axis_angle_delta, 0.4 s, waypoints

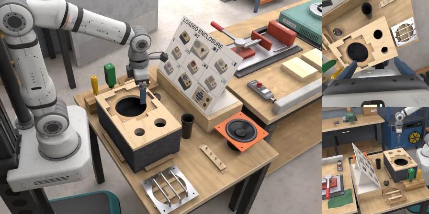R 389 36 344, 0 0 -100, 0 -100 0, 110. Base. Camera 249 -859 1143, 17 69 -70, 98 -22 2

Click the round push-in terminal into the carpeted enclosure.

position: 0.1 0.0 -0.6; rotation: -0.30 -0.95 -0.12 0.2
base: 0.3 0.0 0.0
